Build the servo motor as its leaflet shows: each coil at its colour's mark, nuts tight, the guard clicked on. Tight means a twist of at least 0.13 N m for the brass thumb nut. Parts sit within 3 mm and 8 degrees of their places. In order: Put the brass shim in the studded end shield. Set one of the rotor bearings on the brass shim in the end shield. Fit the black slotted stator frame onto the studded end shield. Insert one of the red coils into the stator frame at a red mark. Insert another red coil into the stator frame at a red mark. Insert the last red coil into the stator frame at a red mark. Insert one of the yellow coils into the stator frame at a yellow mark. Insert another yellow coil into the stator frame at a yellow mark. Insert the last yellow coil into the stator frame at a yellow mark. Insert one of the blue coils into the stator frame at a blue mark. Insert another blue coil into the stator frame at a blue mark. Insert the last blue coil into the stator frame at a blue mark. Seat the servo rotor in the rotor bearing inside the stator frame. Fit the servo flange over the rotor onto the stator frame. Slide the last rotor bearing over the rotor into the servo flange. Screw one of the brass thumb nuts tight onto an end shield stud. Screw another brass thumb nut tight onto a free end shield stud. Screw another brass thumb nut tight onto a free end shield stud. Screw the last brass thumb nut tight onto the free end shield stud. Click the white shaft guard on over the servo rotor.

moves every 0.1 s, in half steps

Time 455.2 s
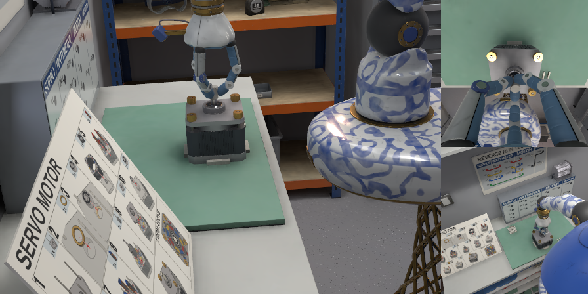C526 R490611546499600500544501590010t500489645i512500645m487508645e559504549

R504498505t500521487i473489481m525484482
R502502504t500508496i488496494m510493494
Rt500499500i500501500m499500500
R502500504i501501500m499501500
Rt500499499i501502500m498501500
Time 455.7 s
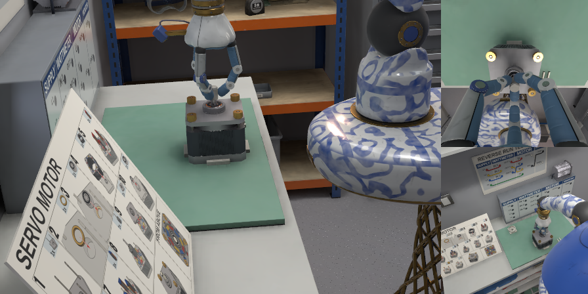C526 R490611546498600500544501590014t500486646i514500646m486508645e559504549

R502498501t500499499i501502500m498502500
R502484501t500495499i504505500m495503500
R502466501t500494500i505507500m495503501
R502450501t500494500i504508500m497501501
R500440500t500497501i501506501
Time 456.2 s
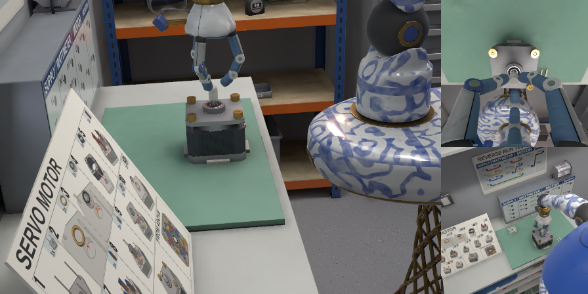C526 R490605546498600500544501590026t500479646i519507645m481511646e563503550

R497432501
R499432502501500498500m500500501
R500446500
R500462500
R500480500
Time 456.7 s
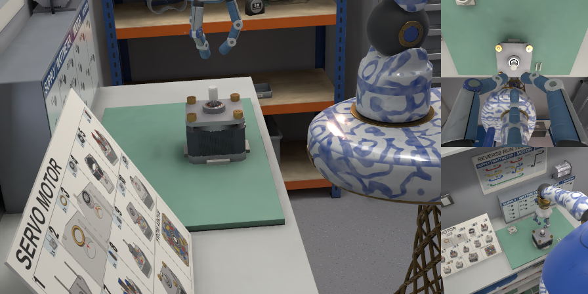C526 R490590546499600501544500590028t500478647i519510646m481511647e568503551

hold
hold
hold
hold
hold
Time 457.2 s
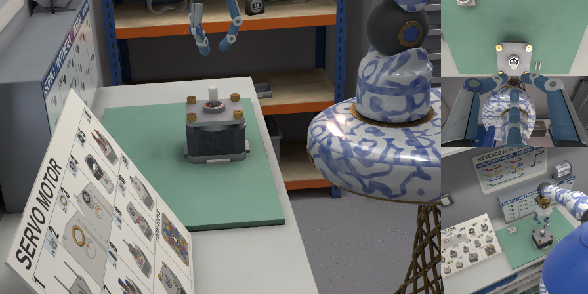C526 R490589546499600501544500590028t500478647i519510646m481511647e569503551

hold
hold
hold
hold
hold
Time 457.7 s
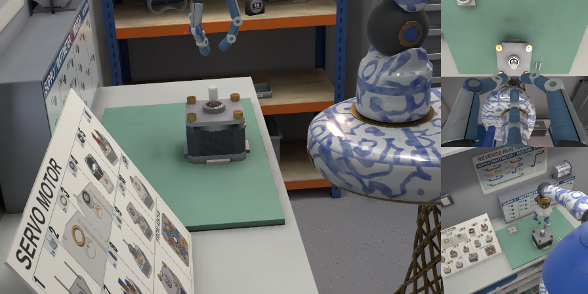C526 R490589546499600501544500590028t500478647i519510646m481511647e569503551

done
